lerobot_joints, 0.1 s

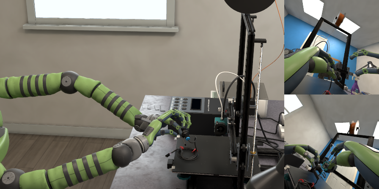R joints 27 96 105 53 -42 27 -81, 949 -81 960, 65 61 -45, 25 38 89, 47, tips 16 44 145, 23 106 144, 6 106 144. L joints 0 75 4 47 133 50 -119, 974 15 936, 55 -82 -16, -62 -27 -74, 10, tips 13 -31 146, 25 -55 142, 6 -57 144. Torso joints 336. Camera 1066 -1643 1732, -14 92 -36, 99 14 -1
{"right_j1.pos": 27.1, "right_j2.pos": 95.9, "right_j3.pos": 105.0, "right_j4.pos": 53.1, "right_j5.pos": -41.6, "right_j6.pos": 26.5, "right_j7.pos": -80.8, "right_grip.pos": 40, "right_thumb_x.pos": 16.2, "right_thumb_y.pos": 43.9, "right_thumb_z.pos": 145.3, "right_index_x.pos": 22.8, "right_index_y.pos": 105.8, "right_index_z.pos": 144.0, "right_middle_x.pos": 6.4, "right_middle_y.pos": 105.6, "right_middle_z.pos": 143.6, "left_j1.pos": -0.3, "left_j2.pos": 74.8, "left_j3.pos": 4.4, "left_j4.pos": 47.5, "left_j5.pos": 132.9, "left_j6.pos": 49.7, "left_j7.pos": -118.7, "left_grip.pos": 9, "left_thumb_x.pos": 13.4, "left_thumb_y.pos": -30.8, "left_thumb_z.pos": 146.3, "left_index_x.pos": 24.9, "left_index_y.pos": -55.1, "left_index_z.pos": 142.5, "left_middle_x.pos": 5.5, "left_middle_y.pos": -57.4, "left_middle_z.pos": 143.6, "t1.pos": 335.7}

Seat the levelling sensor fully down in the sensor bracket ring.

{"right_j1.pos": 27.1, "right_j2.pos": 96.0, "right_j3.pos": 105.2, "right_j4.pos": 53.0, "right_j5.pos": -41.6, "right_j6.pos": 26.7, "right_j7.pos": -81.0, "right_grip.pos": 40, "right_thumb_x.pos": 16.2, "right_thumb_y.pos": 44.2, "right_thumb_z.pos": 145.3, "right_index_x.pos": 22.8, "right_index_y.pos": 105.6, "right_index_z.pos": 144.1, "right_middle_x.pos": 6.5, "right_middle_y.pos": 105.6, "right_middle_z.pos": 143.6, "left_j1.pos": -0.2, "left_j2.pos": 71.5, "left_j3.pos": 6.7, "left_j4.pos": 52.3, "left_j5.pos": 136.9, "left_j6.pos": 42.7, "left_j7.pos": -114.5, "left_grip.pos": 0, "left_thumb_x.pos": 15.6, "left_thumb_y.pos": -49.1, "left_thumb_z.pos": 144.6, "left_index_x.pos": 22.0, "left_index_y.pos": -43.6, "left_index_z.pos": 137.6, "left_middle_x.pos": 5.4, "left_middle_y.pos": -46.7, "left_middle_z.pos": 138.7, "t1.pos": 335.8}
